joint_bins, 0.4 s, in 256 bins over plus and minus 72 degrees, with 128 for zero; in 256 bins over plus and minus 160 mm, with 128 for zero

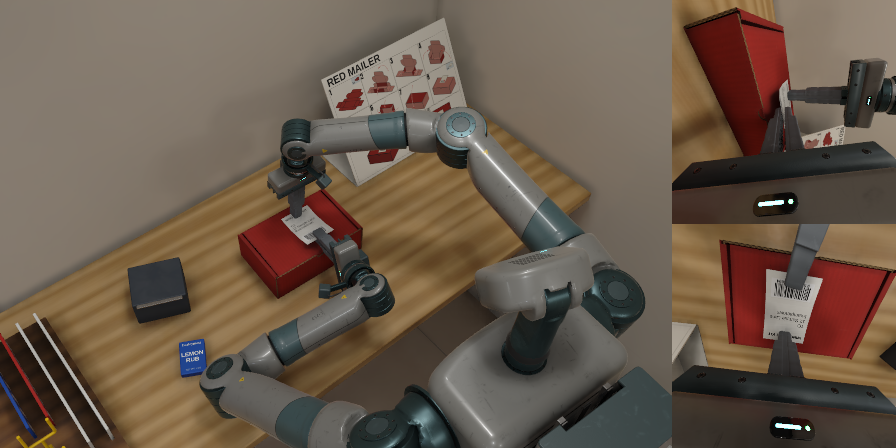R joints 99 7 -106 64 -80 78 -127, 748 -11 97, 10 0 -99, -4 100 0, 0. L joints 57 18 -81 123 -12 -97 -10, 648 -13 102, 95 -10 -30, 31 1 95, 5. Torso joints 624. Base. Camera -232 549 1413, 52 -36 -77, -57 -82 0

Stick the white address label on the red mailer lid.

128 128 128 128 128 128 128 0 128 127 127 133 129 122 129 32 128 128 128 128
